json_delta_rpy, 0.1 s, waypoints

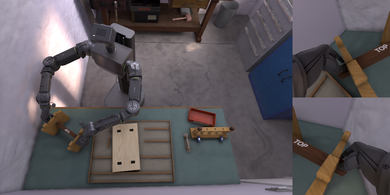R 663 -176 122, 2 34 -94, 100 -7 0, 3, tips 13 29 105, 13 50 105, 6 38 52, -9 36 47, -18 35 42. L 683 101 133, -2 -34 -94, -100 6 0, 1, tips 13 -30 103, 13 -50 105, 5 -36 61, -9 -35 52, -18 -33 48. Base. Camera 675 563 1306, -40 -16 -90, -46 89 5

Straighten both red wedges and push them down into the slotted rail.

{"right": {"position": {"x": -1.8, "y": -0.9, "z": 2.0}, "rotation": {"roll": -0.1, "pitch": 0.1, "yaw": 0.0}, "grip": 0.15, "thumb": {"thumb_x": 0.0, "thumb_y": -7.4, "thumb_z": -0.5}, "index": {"index_x": -0.5, "index_y": 6.5, "index_z": 0.0}, "middle": {"middle_x": 0.0, "middle_y": 0.0, "middle_z": 1.5}, "ring": {"ring_x": 0.7, "ring_y": -1.0, "ring_z": 1.1}, "little": {"little_x": 0.6, "little_y": -1.0, "little_z": 0.9}}, "left": {"position": {"x": -4.6, "y": 8.9, "z": 10.0}, "rotation": {"roll": -3.2, "pitch": -2.1, "yaw": 1.3}, "grip": 0.12, "thumb": {"thumb_x": -0.2, "thumb_y": 7.4, "thumb_z": 1.4}, "index": {"index_x": -0.3, "index_y": -2.8, "index_z": 0.2}, "middle": {"middle_x": 0.0, "middle_y": 0.4, "middle_z": 0.9}, "ring": {"ring_x": 0.0, "ring_y": 0.0, "ring_z": 1.9}, "little": {"little_x": 0.4, "little_y": 0.0, "little_z": 0.6}}, "base": {"forward": -0.1, "left": -0.1, "turn_left": -0.1}}
